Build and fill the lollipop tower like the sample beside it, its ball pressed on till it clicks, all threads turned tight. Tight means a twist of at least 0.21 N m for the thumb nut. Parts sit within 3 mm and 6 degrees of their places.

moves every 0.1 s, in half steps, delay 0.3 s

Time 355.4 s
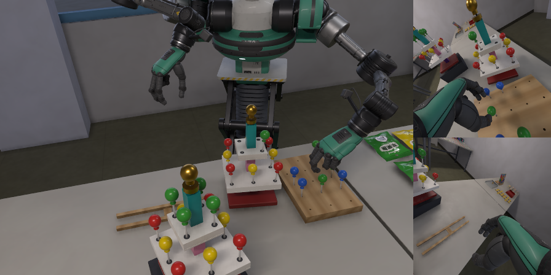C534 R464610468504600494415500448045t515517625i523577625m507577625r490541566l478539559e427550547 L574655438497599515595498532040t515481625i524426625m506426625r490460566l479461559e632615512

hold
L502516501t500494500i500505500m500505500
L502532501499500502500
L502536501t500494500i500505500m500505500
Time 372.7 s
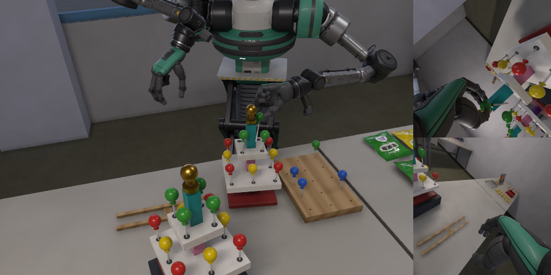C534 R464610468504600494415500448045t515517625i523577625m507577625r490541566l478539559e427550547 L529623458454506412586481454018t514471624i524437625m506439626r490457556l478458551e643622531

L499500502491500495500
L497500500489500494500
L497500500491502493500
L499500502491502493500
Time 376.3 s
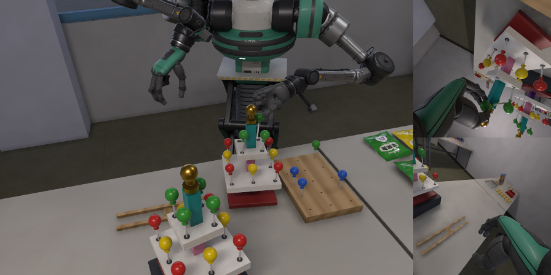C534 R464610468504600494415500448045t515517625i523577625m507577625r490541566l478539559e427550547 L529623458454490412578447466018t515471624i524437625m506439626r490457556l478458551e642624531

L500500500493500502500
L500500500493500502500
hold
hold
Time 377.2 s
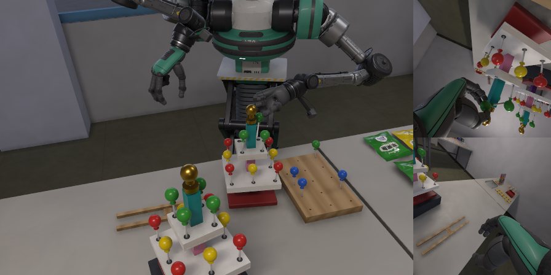C534 R464610468504600494415500448045t515517625i523577625m507577625r490541566l478539559e427550547 L529623459455482413579447470018t515471624i524437625m506439626r490457556l478458551e641626534

L500500500495500506500
L500500500495500506500
L499502502495500506500
L499502502495500506500
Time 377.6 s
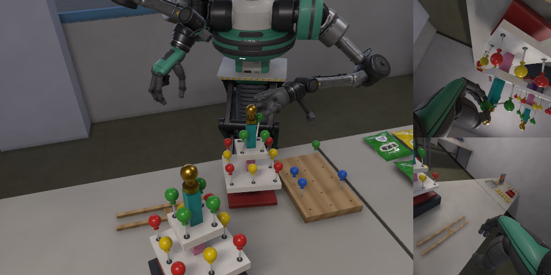C534 R464610468504600494415500448045t515517625i523577625m507577625r490541566l478539559e427550547 L529624458456477413582449472018t515471624i524437625m506439626r490457556l478458551e641628536

hold
hold
hold
L502496504507500501500
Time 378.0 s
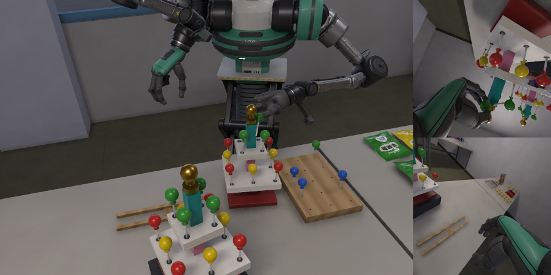C534 R464610468504600494415500448045t515517625i523577625m507577625r490541566l478539559e427550547 L529624459457471414584452474018t515471624i524437625m506439626r490457556l478458551e640630538

L505494509513498503500
L506494512516498502500
L506492515519498502500
L506494515519498502500
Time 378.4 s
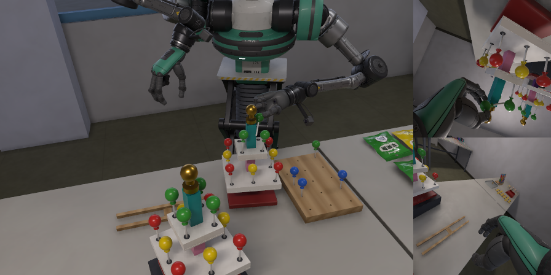C534 R464610468504600494415500448045t515517625i523577625m507577625r490541566l478539559e427550547 L529624459457473414584453473018t515471624i524437625m506439626r490457556l478458551e641629538

L506494515519498502500
L506492512519500502500
L507492511520500501500e505494497
L504492508520498501500e501498496
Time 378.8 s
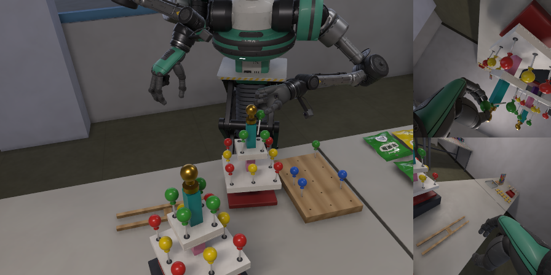C534 R464610468504600494415500448045t515517625i523577625m507577625r490541566l478539559e427550547 L530623461459482411585458469018t515471624i524437625m506439626r490457556l478458551e642629540

L502494504518498499500e499498492
L500494503518498499500
L500496500521498499500
L500494497520498498500
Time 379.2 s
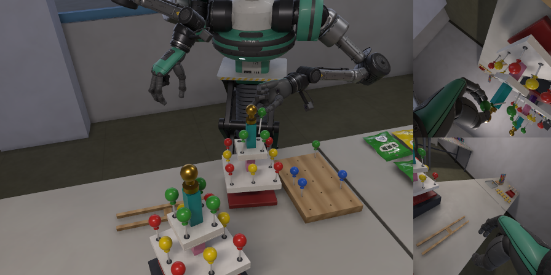C534 R464610468504600494415500448045t515517625i523577625m507577625r490541566l478539559e427550547 L531622464460497409586465463018t515471624i524437625m506439626r490457556l478458551e643628539

L500496497520498498500
L500496497520500498500
L500494497520500498500
L498494499520500498500
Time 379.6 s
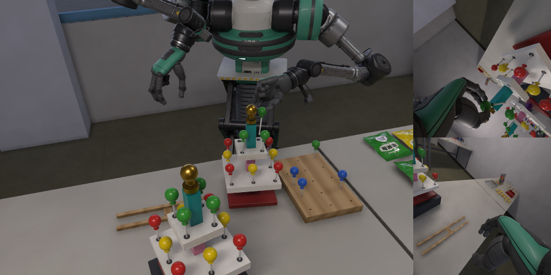C534 R464610468504600494415500448045t515517625i523577625m507577625r490541566l478539559e427550547 L532622464461511409586470459018t515471624i524437625m506439626r490457556l478458551e642627536

L498496499521500499500
L501496498521500499500
L501494498520500498500
L500494497521500496500
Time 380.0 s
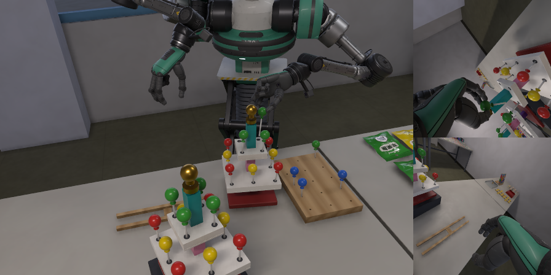C534 R464610468504600494415500448045t515517625i523577625m507577625r490541566l478539559e427550547 L531621464461523411586475456018t515471624i524437625m506439626r490457556l478458551e640626531

L500496497521500496500
L500496497521500496500
L500494497521502496500
L500494497521502496500
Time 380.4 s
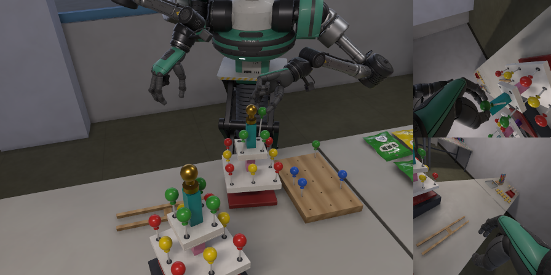C534 R464610468504600494415500448045t515517625i523577625m507577625r490541566l478539559e427550547 L531621463462539416586481452018t515471624i524437625m506439626r490457556l478458551e638624526

L500496497518502497500
L499496494518502497500
L499498494517502495500
L498500493514500496500
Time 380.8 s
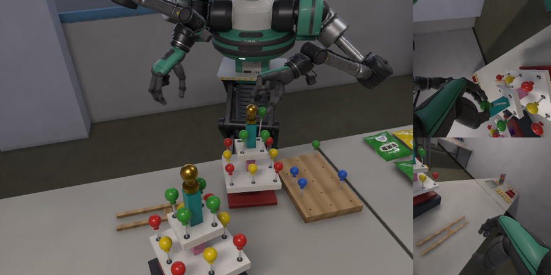C534 R464610468504600494415500448045t515517625i523577625m507577625r490541566l478539559e427550547 L531620463462553424585487449018t515471624i524437625m506439626r490457556l478458551e636623521

L498500493512500497500
L497500495512502497500
L497498495511502496500
L498500493511502496500
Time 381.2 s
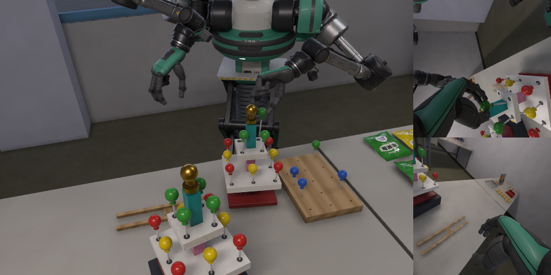C534 R464610468504600494415500448045t515517625i523577625m507577625r490541566l478539559e427550547 L531621462463562431584490446018t515471624i524437625m506439626r490457556l478458551e632622517

L498500493511502496500
L498500493512502497500
L499500494512500497500
L498500493511500496500
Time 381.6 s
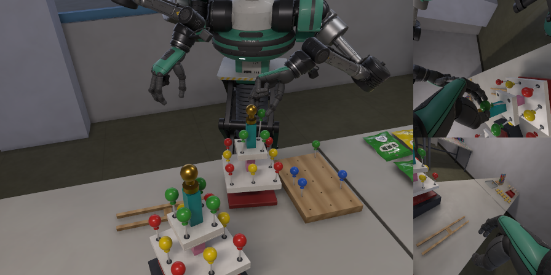C534 R464610468504600494415500448045t515517625i523577625m507577625r490541566l478539559e427550547 L530621461464569437583493445018t515471624i524437625m506439626r490457556l478458551e629621514

L498500493511502496500
L497500495511502496500
L497500495511502496500
L498500493511502496500
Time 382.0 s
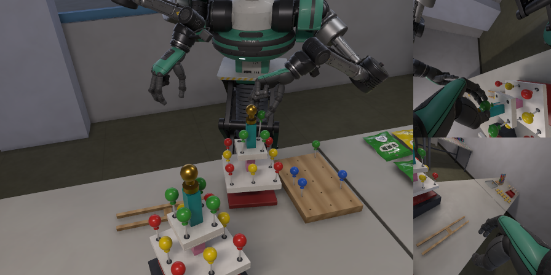C534 R464610468504600494415500448045t515517625i523577625m507577625r490541566l478539559e427550547 L530621460465576445582497443018t515471624i524437625m506439626r490457556l478458551e626620511

L498500493510502497500
hold
L500500500501500498500
hold
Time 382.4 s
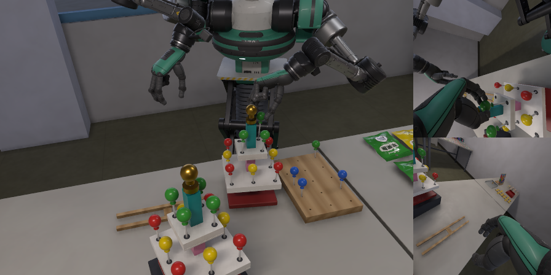C534 R464610468504600494415500448045t515517625i523577625m507577625r490541566l478539559e427550547 L529622459467581452581499442018t515471624i524437625m506439626r490457556l478458551e623619508

hold
L500500500
L500502497
L500508497
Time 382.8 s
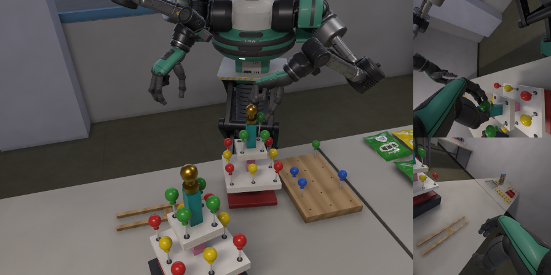C534 R464610468504600494415500448045t515517625i523577625m507577625r490541566l478539559e427550547 L529622458467583455581500441018t515471624i524437625m506439626r490457556l478458551e622619507

L500512500
L502510501
hold
hold
hold
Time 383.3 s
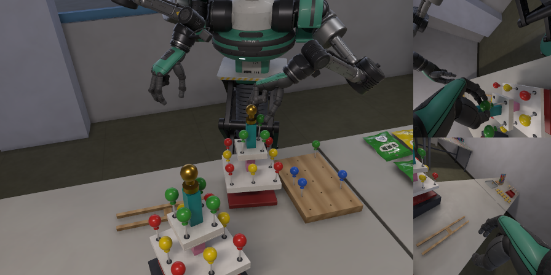C534 R464610468504600494415500448045t515517625i523577625m507577625r490541566l478539559e427550547 L529623458467583455581500441018t515471624i524437625m506439626r490457556l478458551e622619507

L496506499502500494500t499490497i499504499m500503499
L493512499503500490500t499492498
L497512500t499493498i500503499m500502499
L502510504t499494498r500500501l500500501
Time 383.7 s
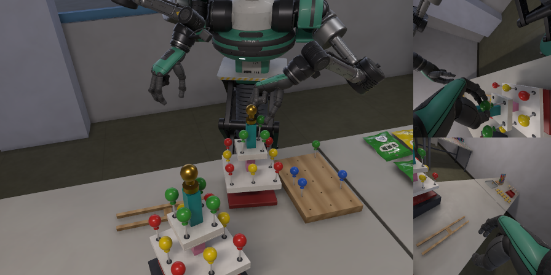C534 R464610468504600494415500448045t515517625i523577625m507577625r490541566l478539559e427550547 L529624458468583455581500441018t515471624i524437625m506439626r490457556l478458551e622620507

Lr500501502
Lt500494499i499503500l501501502
Li499502500m500502500
Lr500500501
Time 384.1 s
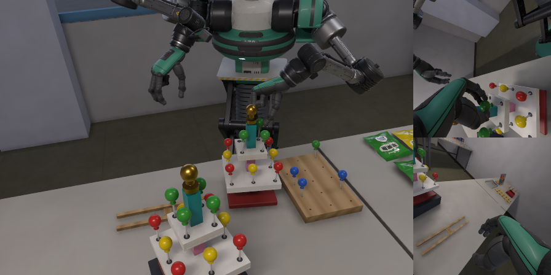C534 R463610468504600494415500448045t515517625i523577625m507577625r490541566l478539559e427550547 L529627458471585456581497441019t515472624i524437625m506439625r490457556l478458551e621619507

hold
Lt500496499
Lt500499500i500501500m500501500
L500500500501498498500t500501500i500499500m500499500
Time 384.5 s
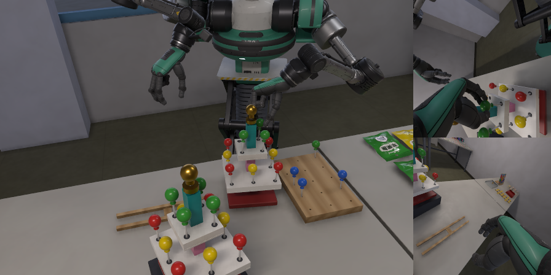C534 R464610468504600494415500448045t515517625i523577625m507577625r490541566l478539559e427550547 L529627458471585456581497441019t514472624i524437626m506438626r490458559l479459553e621619507

Lt500501500m500498500r500500499
L502498501500502500500t500502500i500498500m500498500
L510482510t500502500i500497500m500497500
L521466522t500505500i500494500m500493500r500500501l500500501
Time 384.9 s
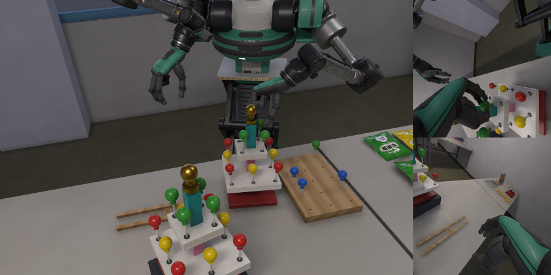C534 R464610468504600494415500448045t515517625i523577625m507577625r490541566l478539559e427550547 L529627458472585456581497442021t514473625i524436626m506438626r490458559l479459553e621619507

L544470538501500498500t501508500i500491500m500489500r500502503l500501503
L567488548504502498500t501505500m500492500r500503504l500501504
L579518545505504497500m500496499r500502503l500501504
L582544535508504493500r500500502
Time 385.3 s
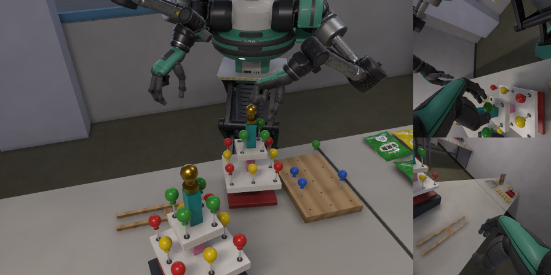C534 R464610468504600494415500448045t515517625i523577625m507577625r490541566l478539559e427550547 L532623461471585456581497441030t514477625i524431626m506432626r490458559l479460554e623618507

L582558529509504492500r500500502l500500502
L582560529509504492500r500500502
L582560529508506493500r500500502
L582558529508506493500
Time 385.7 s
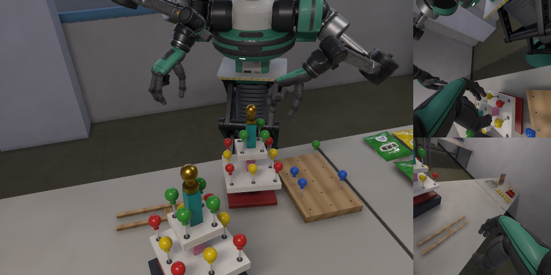C534 R464610468504600494415500448045t515517625i523577625m507577625r490541566l478539559e427550547 L547626470473587460579497439040t515481625i524425626m506426625r490461563l478461558e637617517

L582558529509504492500r500499501
L578558527509504492500
L569560522508504493500
L555562518505504494500e521472532
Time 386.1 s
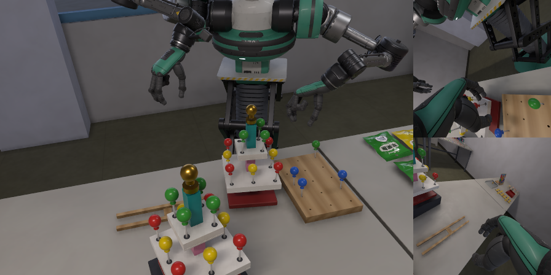C534 R464610468504600494415500448045t515517625i523577625m507577625r490541566l478539559e427550547 L567641477476591466577496436040t515481625i524425626m506426625r490460565l478461559e650611532

L533556511
L515544504
L503526502501500498500
hold
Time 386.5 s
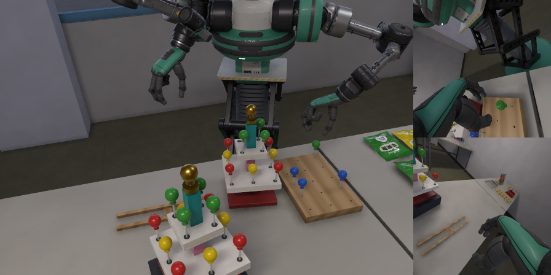C534 R464610468504600494415500448045t515517625i523577625m507577625r490541566l478539559e427550547 L581655482480594471575496433040t515481625i524425626m506426625r490460566l478461559e657602541

hold
hold
L503516500502500501500t500497500i500505500m500503500
L503534500502500504500t500494500i500507500m500505500
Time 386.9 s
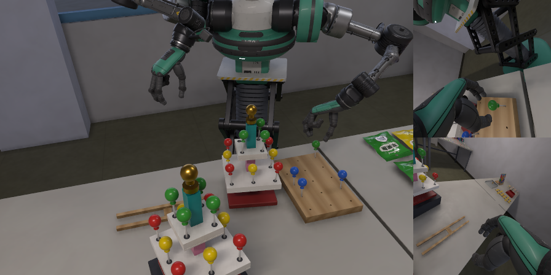C534 R464610468504600494415500448045t515517625i523577625m507577625r490541566l478539559e427550547 L582660482480594472575496433040t515481625i524425626m506426625r490460566l478461559e657603542

L501536498i500507500m500505500
L501526498502500501500t500495500i500507500m500505500
L500514500t500495500i500507500m500505500
Lt500495500i500507499m500505500
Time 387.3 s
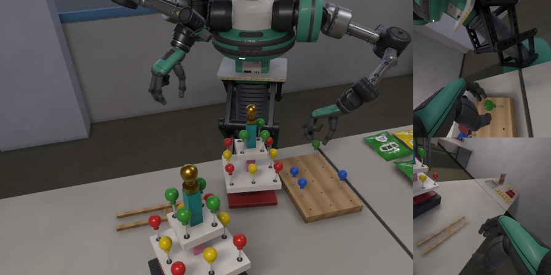C534 R464610468504600494415500448045t515517625i523577625m507577625r490541566l478539559e427550547 L582664482479594473575498433032t515477625i524431626m506429625r490460566l478461559e657606542

Lt500495500i499507499m500505500
Lt500500499i499507500m500505500
Lt500495498i499502499m500501499
Lt501489497i499502498m500502498r500500498l501500498
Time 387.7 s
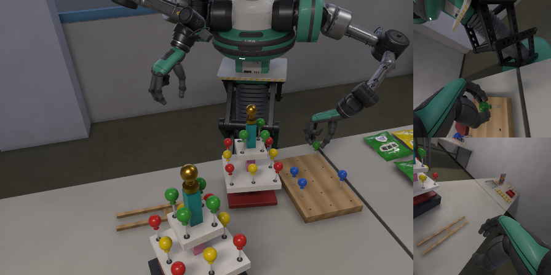C534 R464610468504600494415500448045t515517625i523577625m507577625r490541566l478539559e427550547 L582667482478594473575498433020t515472625i524438626m506435625r490460566l478461559e656608542

Lt501483496i499504498m500504498r500500497
L500496500i499506498m500506498l501500497
L499480502t501487496i499507498m500508497r500500497
L499460502l500500498
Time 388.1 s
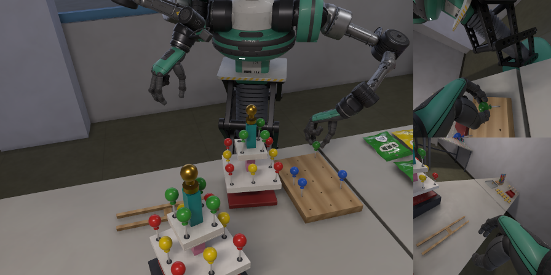C534 R464610468504600494415500448045t515517625i523577625m507577625r490541566l478539559e427550547 L582667482478594473575498433017t515470624i524440625m506436625r490460564l479461558e656608542

L499438502r500500497l500500498
L492424501500498500500
L467426499500490500500m499508497r499500497l500499498
L440434498500480500500
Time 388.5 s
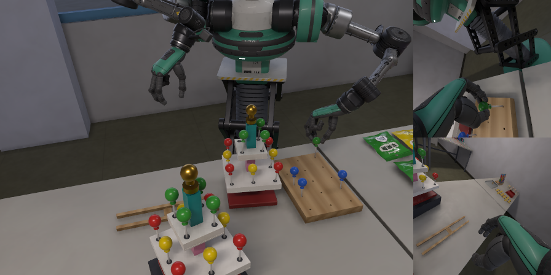C534 R464610468504600494415500448045t515517625i523577625m507577625r490541566l478539559e427550547 L582661482478594473575498433016t515469624i524441625m507436625r491460561l479461555e657606542

L420444498502474501500r500499498l500499498
L410452495500470503500
L406454489499468502500
L407454485499468502500r499499499l500499499
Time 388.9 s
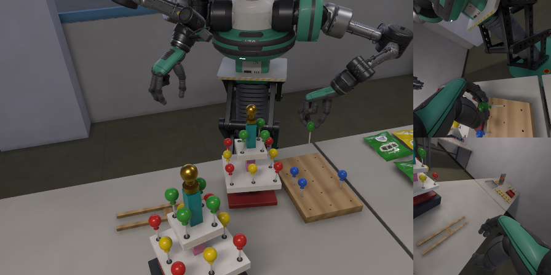C534 R464610468504600494415500448045t515517625i523577625m507577625r490541566l478539559e427550547 L573646482482594471581498441016t515469624i524441625m506436625r490460558l479460553e657603540

L409456479500468503500
L412456476500468503500
L413454472499466502500r500498499
L415454466499466502500
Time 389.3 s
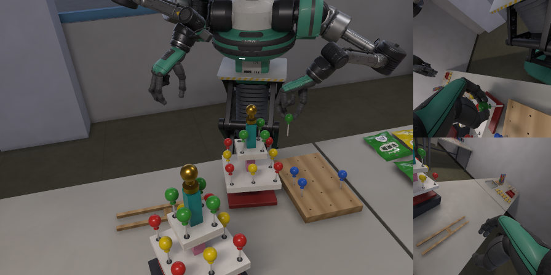C534 R464610468504600494415500448045t515517625i523577625m507577625r490541566l478539559e427550547 L553636479488594468592499462016t515469624i524441625m506436625r490459557l478459552e648613529

L417456460499468502500
L418458455499468502500
L422458451499468502500
L426460449499470502500
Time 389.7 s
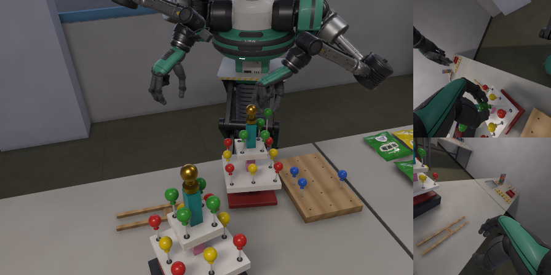C534 R464610468504600494415500448045t515517625i523577625m507577625r490541566l478539559e427550547 L535626472495594466599500486016t515469624i524441625m506436625r490457556l478458551e631619513

L438480453499474502500
L453504463500480500500
L476524479500488500500
L493532492499496502500
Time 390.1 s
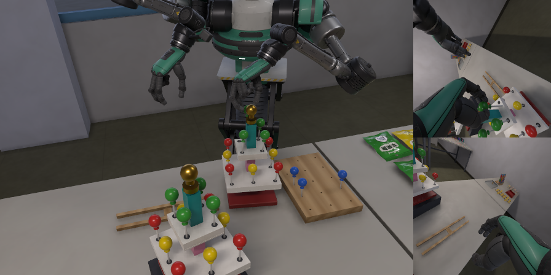C534 R464610468504600494415500448045t515517625i523577625m507577625r490541566l478539559e427550547 L518617462502594465600501508016t515469624i524441625m506436625r490457556l478458551e611616500

L503522500
L503508500
hold
hold
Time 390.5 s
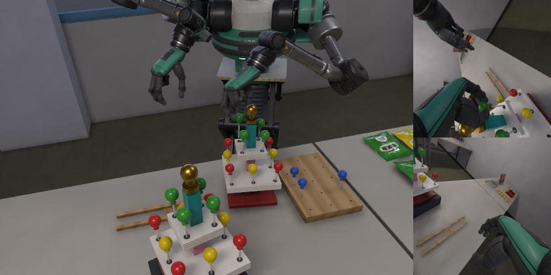C534 R464610468504600494415500448045t515517625i523577625m507577625r490541566l478539559e427550547 L513621458505594466599501516016t515469624i524441625m506436625r490457556l478458551e604616498

hold
hold
L502502497
L502506494
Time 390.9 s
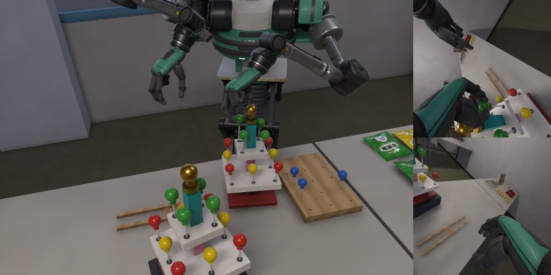C534 R464610468504600494415500448045t515517625i523577625m507577625r490541566l478539559e427550547 L513622458504594466599501516016t515469624i524441625m506436625r490457556l478458551e605616499

L501506496
L501504498
L500506500
L500508500
L500506500t500488496i499505498
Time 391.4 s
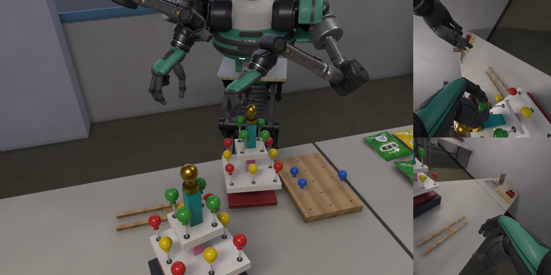C534 R464610468504600494415500448045t515517625i523577625m507577625r490541566l478539559e427550547 L514623457504594466599501516016t515469624i524441625m506436625r490457556l478458551e605617499

hold
hold
hold
L498508509492500497500t500489497i499504499m500507497
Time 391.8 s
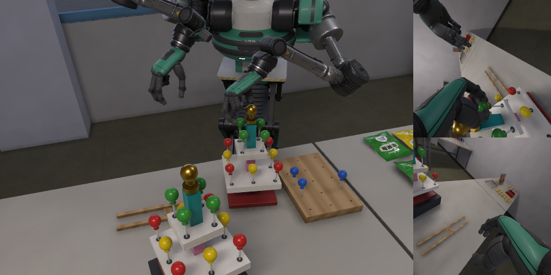C534 R464610468504600494415500448045t515517625i523577625m507577625r490541566l478539559e427550547 L514624457504594466599501516016t515469624i524441625m506436625r490457556l478458551e606617500

L497516513487500494500t500491498i499503499m500506497
L500514513t500493499i499502500m500505498
L504510508
Lt500494499
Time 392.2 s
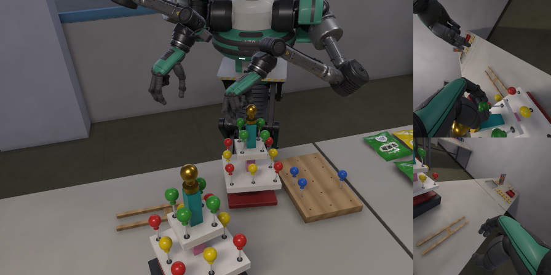C534 R464610468504600494415500448045t515517625i523577625m507577625r490541566l478539559e427550547 L514625457505593464599501516016t515469624i524441625m506436625r490457556l478458551e606618500

L502502501i500502499
Lm500504499r500500501
Lt500494499i500501500r500501501l501500501
Lt500496499m500503499l500500501
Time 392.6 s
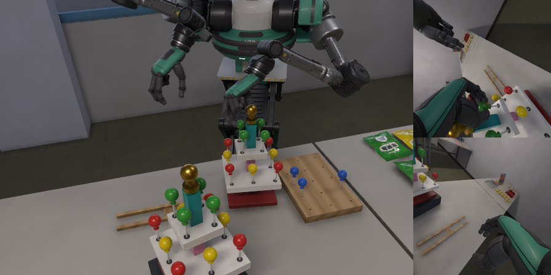C534 R464610468504600494415500448045t515517625i523577625m507577625r490541566l478539559e427550547 L514627459506591460599500516017t515470624i523441625m506436625r490457556l478458551e607619501

L500500500500498500500t500499500i500501500m500501500r500500499
Lt500501500i500500499m500499500r500499499l500500499
Lt500501500i500498500
L500496500500502500500t500502500i500497500m500498500
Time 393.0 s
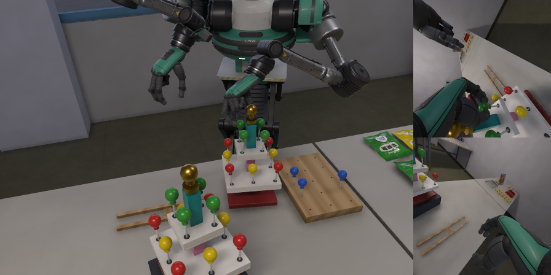C534 R464610468504600494415500448045t515517625i523577625m507577625r490541566l478539559e427550547 L514627459507591460599500516017t514471625i524441625m506436625r490458557l478458552e607619501

L500478500t500502500i500497500m500497500
L506458499500498500500t500505500i500493500m500494500r500501501l500500501
L531456506504488501500t501509499i500486500m500489500r500502504
L558464513512480502500t501509499i500486500r500501503l501502505
